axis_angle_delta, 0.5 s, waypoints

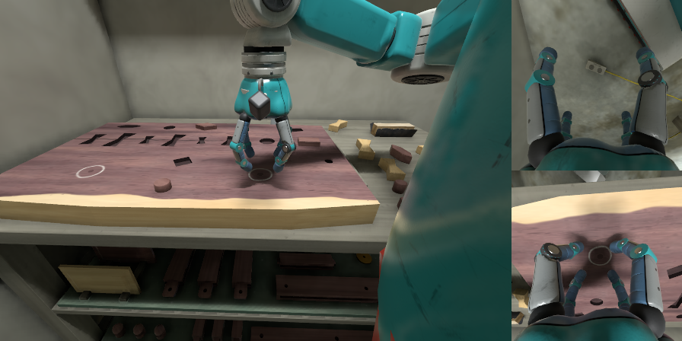R 315 -328 881, -1 -1 -100, 98 -20 -1, 53, tips 0 -33 123, 33 0 123, 0 34 123, -33 0 123. L 44 375 378, 0 0 -100, 0 -100 0, 126, tips 0 73 123, 73 0 123, 0 -73 123, -73 0 123. Base. Head -52 30. Camera 132 -71 1040, 53 -68 -50, -79 -61 0

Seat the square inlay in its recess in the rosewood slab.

right position: -7.0 -7.9 0.0; rotation: -0.02 0.01 -1.00 8.6; gripper: 5.3; thumb: 0.0 0.0 0.0; index: 0.0 0.0 0.0; middle: 0.0 0.0 0.0; ring: 0.0 0.0 0.0
left position: 0.0 0.0 0.0
base: 0.0 0.0 0.0
